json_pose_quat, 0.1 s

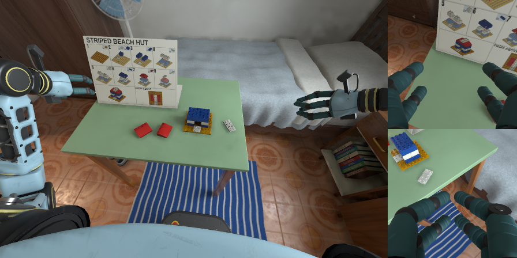R 515 -317 904, 45 59 -67, 79 -61 0, 4, tips 19 -10 131, 19 10 131, -19 11 131, -19 -11 131. L 460 445 951, 68 24 -70, 34 -94 0, 74, tips 19 46 131, 19 -44 132, -19 -44 131, -19 44 132. Base. Camera 124 9 1261, 58 7 -81, 12 -99 0
{"right": {"position": [0.515, -0.317, 0.904], "rotation": [0.178, -0.820, -0.404, -0.363], "gripper": 0.004, "thumb": [0.019, -0.010, 0.131], "index": [0.019, 0.010, 0.131], "middle": [-0.019, 0.011, 0.131], "ring": [-0.019, -0.011, 0.131]}, "left": {"position": [0.460, 0.445, 0.951], "rotation": [0.065, -0.908, -0.157, -0.383], "gripper": 0.074, "thumb": [0.019, 0.046, 0.131], "index": [0.019, -0.044, 0.132], "middle": [-0.019, -0.044, 0.131], "ring": [-0.019, 0.044, 0.132]}, "base": [0.000, 0.000, 0.000]}

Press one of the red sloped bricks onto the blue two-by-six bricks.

{"right": {"gripper": 0.005, "thumb": [0.019, -0.011, 0.131]}, "left": {"position": [0.463, 0.409, 0.914], "rotation": [0.089, -0.895, -0.204, -0.388], "gripper": 0.084, "thumb": [0.019, 0.050, 0.131], "index": [0.019, -0.050, 0.131], "middle": [-0.019, -0.050, 0.131], "ring": [-0.019, 0.050, 0.131]}, "base": [0.000, 0.000, 0.001]}
